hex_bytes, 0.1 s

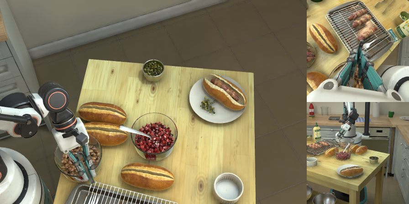R -211 1144 474, 27 83 -49, -88 0 -48, 10. Camera 1252, -1 85 53, 100 1 0

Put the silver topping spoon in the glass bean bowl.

800800800800800800B43
